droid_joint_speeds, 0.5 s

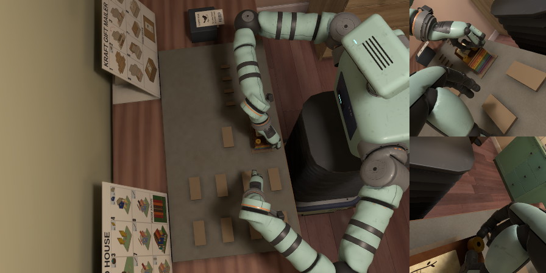R joints 92 40 -78 114 123 -69 -18, 347 26 71, 6 -9 -99, -55 83 -11, 11, tips 14 23 91, 14 56 92, 5 38 58. L joints 56 72 -36 113 -94 92 100, 424 202 114, 0 0 -100, 20 98 0, 71, tips 13 2 104, 18 -81 105, 3 -81 105. Torso joints 193. Base. Camera 561 431 1248, 1 -36 -93, -99 11 -5

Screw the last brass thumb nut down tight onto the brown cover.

[0.03, -0.24, 0.04, -0.32, 0.54, -0.63, -0.79, 0.87, 0.000, 0.000, 0.000, 0.000, 0.000, 0.000, 0.000, -0.002, 0.005, 0.00, 0.00, 0.00, 0.00, 0.00, 0.00, 0.01, 0.12, 0.000, 0.000, 0.000, 0.000, 0.000, 0.000, 0.000, 0.000, 0.000, 0.000, 0.000, 0.000, 0.000]
